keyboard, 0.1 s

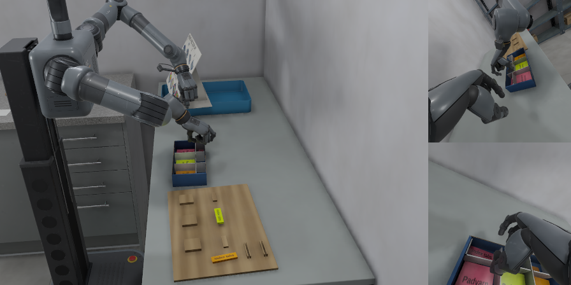R -74 832 1549, 3 98 19, 98 1 -18, 21, tips 17 21 108, 26 72 109, 6 44 75, -13 40 66. L -138 738 1738, 4 100 -8, -46 9 88, 10, tips 17 -28 124, 25 -65 125, 6 -44 75, -13 -40 67. Base. Camera 909, -1 47 88, 100 3 0

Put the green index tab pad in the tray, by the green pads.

R> d4 r6 s23 i1
